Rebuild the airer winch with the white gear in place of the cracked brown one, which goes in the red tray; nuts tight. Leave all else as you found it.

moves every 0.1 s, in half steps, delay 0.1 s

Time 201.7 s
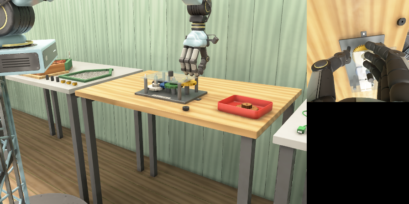C518 R546561567496600495426494432036t500469676i530527678m500528678r470527678e484434494

R467506519t500504499
R472504527t500501500
R482502531t500499501
R491502537t500497502
R500504545t500496502
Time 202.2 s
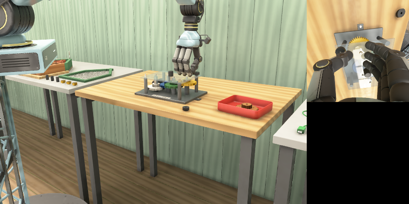C518 R539561572495600495427493432029t500476674i530527678m500528678r470527678e484432498

R521504544t500493502
R539502532
R553502509
R553502494t500499500
R534502490
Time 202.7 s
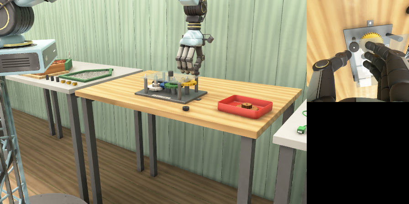C518 R547561579495600495427493432034t500470676i530527678m500528678r470527678e488439503

R514502496
hold
hold
hold
hold
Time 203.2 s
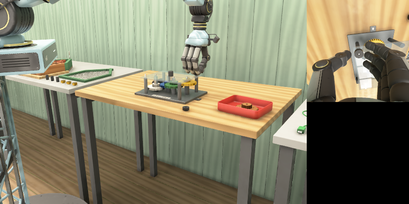C518 R550562578495600495427493432034t500470676i530527678m500528678r470527678e488440503

R499508498t500502500i500499500m500498500r500499500
R499514498t500505500i500496500m500495500r500495500
R499512498t500508500i500492500m500491500r500492500
R500506500t500510500i500490500m500494500r500490500
R500502500500502500500t500504498i500500499m500497498r500499499
Rt500511495i500498498m500493497r500497498
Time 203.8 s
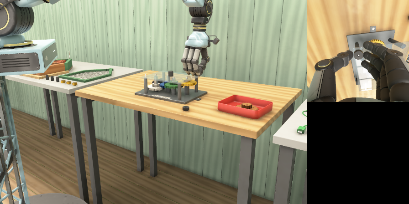C518 R550563578495600495427493432024t500477676i530519678m500525679r470519678e488440503

R500504500500504500500t500519490i500495496m500487495r500494496
R500502500500506500500t500513494i500496498m500490497r500496498
R500502500500512500500t500508497i500498500r500498500
R499500498500520500500t500510497i500499501m500488497r500499501
R501500497500538500500t500509498r500500501
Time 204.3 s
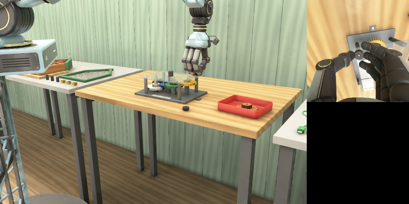C518 R550563578494600495423493437022t500480674i530517675m500525678r470515675e488440504

R501500497500556500500t500508498i500500501m500489498e491486501
R501500497500566500500t500509497i500499500m500488497r500499500
R500502496500568500500t500508497m500489497r500499500
R500502496500568500500t500511496i500498499m500487496
R500502496500568500500t500513495i500497499m500486496r500498499
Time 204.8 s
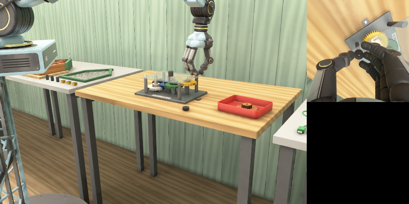C518 R550563578493600499402493483021t500480675i530516676m500525679r470514676e487437506

R500502496500568500500t500516493i500496499m500484495r500496498
R500502496500570500500t500518492i500495498m500482494r500495498
R498502497500570500500t500520490i500495498m500480493r500495498
R498500497500568500500t500521491m500479493r500496499
R496502498500568500500t500522490i500496499m500477493r500496499
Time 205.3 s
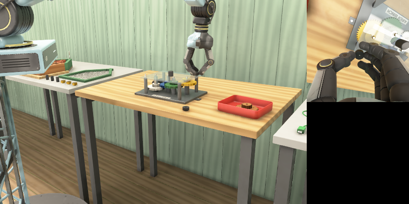C518 R550563577494600503409493542020t500482674i530510674m500525679r470509674e484432509

R496502498500568500500m500477492
R494500499500568500500m500475492
R496502500497564499500t500520491
R496502500497544499500t500519492m500476492
hold
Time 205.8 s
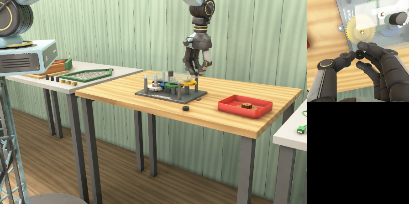C518 R550563576496600506446493584020t500483674i530507673m500527679r470506673e480427514

Rt500518492i500501501r500501501
R498502501500502500500t500517492i500502501m500477492r500502501
Rt500512495i500501501m500483495r500501501
Rt500504499i500500499m500494499r500500499
Rt500499500i500499499m500501500r500499499
Ri500500499r500500499
